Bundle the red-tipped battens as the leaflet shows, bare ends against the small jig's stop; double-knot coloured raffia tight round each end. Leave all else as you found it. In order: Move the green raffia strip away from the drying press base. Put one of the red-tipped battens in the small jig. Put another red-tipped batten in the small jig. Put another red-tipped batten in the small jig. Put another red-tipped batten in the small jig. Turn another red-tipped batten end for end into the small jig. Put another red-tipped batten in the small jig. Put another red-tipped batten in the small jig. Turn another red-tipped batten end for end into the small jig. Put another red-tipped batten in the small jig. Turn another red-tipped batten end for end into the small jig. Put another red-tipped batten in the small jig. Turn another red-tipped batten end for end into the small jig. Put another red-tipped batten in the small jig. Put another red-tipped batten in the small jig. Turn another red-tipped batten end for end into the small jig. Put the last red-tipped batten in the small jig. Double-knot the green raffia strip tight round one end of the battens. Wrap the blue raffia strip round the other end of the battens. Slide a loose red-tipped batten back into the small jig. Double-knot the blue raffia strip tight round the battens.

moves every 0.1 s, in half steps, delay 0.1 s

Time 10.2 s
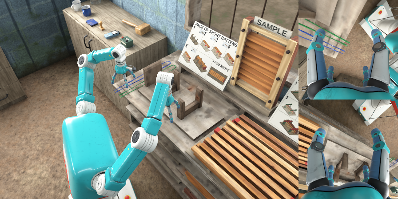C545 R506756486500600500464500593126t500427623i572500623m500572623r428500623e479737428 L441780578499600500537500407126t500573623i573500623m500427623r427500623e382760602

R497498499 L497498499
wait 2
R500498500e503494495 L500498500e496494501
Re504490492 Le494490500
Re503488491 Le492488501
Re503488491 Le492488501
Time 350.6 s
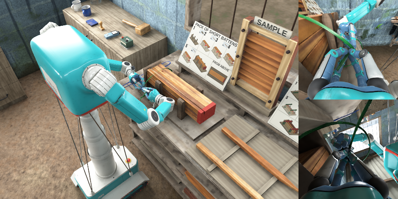C545 R473797570431507572465410475000t500494625i504500627m500506628r495500627e482757475 L469798579555511417445430455005t500509624i510500624m500491624r491500624e375760616

Lt500494499i494500499m500507500r507500501
Li493500501m500508501r508500501
Lt500493499i492500501m500509500r510500499
Lt500492499i491500500
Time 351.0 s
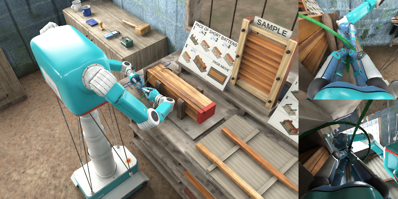C545 R473797570431507572465410475000t500494625i504500627m500506628r495500627e482757475 L469798579555511417445430455000t500507625i507500626m500493627r493500627e375760616

Lt500494498i490500498m500509497
Lt500489493i482500492m500519491r519500491
Lt500484489i473500485m500528485r528500485
Lt500481488i470500482m500532481r532500481
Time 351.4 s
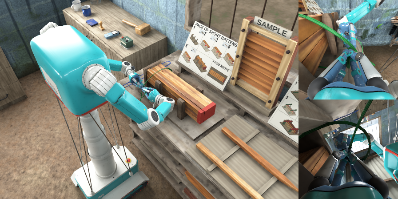C545 R473797569431507572465410475000t500494625i504500627m500506628r495500627e482757475 L469798579555511417445430455000t500506625i506500628m500494628r494500628e375760616

hold
hold
hold
hold
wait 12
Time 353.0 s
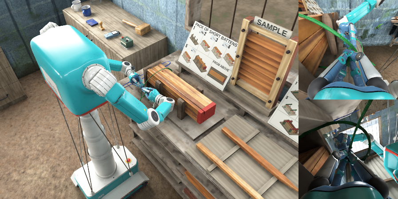C545 R473797569431507572465410475000t500494625i504500627m500506628r495500627e482757475 L469798579555511417445430455000t500505625i506500628m500494627r494500627e375760616

Rt500518489m500470482
Rt500512492i480500488m500478487r518500488
Rt500498496i498500495m500496494r501500494
Rt500486500i513500497m500511496r485500499
Rt500486499i518500497m500517497r485500497
Rt500490500i519500495m500516495r485500498
Ri511500498m500509498r493500498
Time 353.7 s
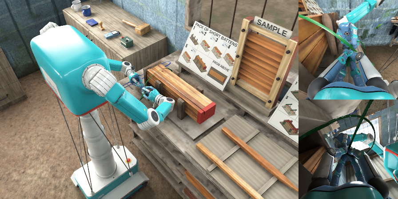C545 R473797570431507572465410475015t500484624i511500624m500512624r486500624e482757475 L469798579555511417445430455000t500505625i506500628m500494627r494500627e375760616

Ri503500499m500502499r497500500
Ri499500501r500500501
Rm500499501
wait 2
R521490466498502501500t500496500i503500500m500503500r497500500
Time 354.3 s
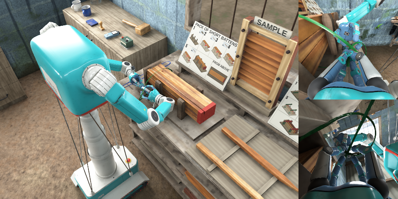C545 R473797570431507572465410475027t500480623i520500623m500520623r480500623e482757475 L469798579555511417445430455000t500505625i506500628m500494627r494500627e375760616

R542484434496504499500t500495500i505500500m500505500r495500500
R537480427482512495500r496500500 L499496498
R519478435467520494500e526458391
R505478444458524493500i501500500m500501500
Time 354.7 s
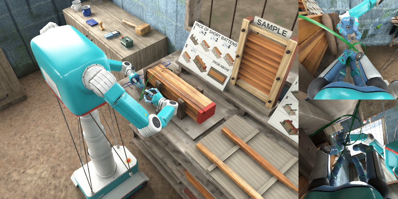C545 R480794559435513574463409483034t500476623i524500623m500524623r476500623e484755463 L469798579555511417445430455000t500505625i506500628m500494627r494500627e375760616

R499480450453526492500
R495480453453528490500
R496480455455528491500
R491484459456526500500
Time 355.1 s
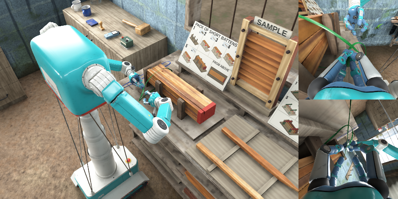C545 R481791546454546576457414527036t500476623i525500623m500525623r476500623e492739442 L469798579555511417445430455000t500505625i506500628m500494627r494500627e375760616

R486488464456526506500e564392511
R482492470458524513500e558404530
R481494473459524517500e538434528
R476496472457526518500e513474508
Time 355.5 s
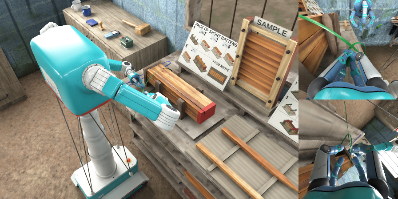C545 R478789540463565567467424556036t500476623i525500623m500525623r476500623e505717443 L469798579555511417445430455000t500505625i506500628m500494627r494500627e375760616

R474496473457530516500
R474498473458532513500
R475498474458534512500
R475496474459538509500
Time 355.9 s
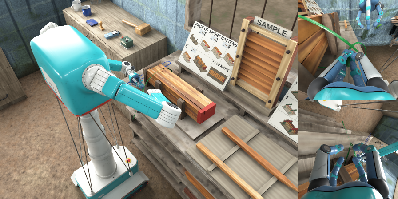C545 R473789533468580550494446584036t500476623i525500623m500525623r476500623e506714443 L469798579555511417445430455000t500505625i506500628m500494627r494500627e375760616

R474496473460540507500
R474498473461540504500
R475498474465540503500
R472504486470544503500
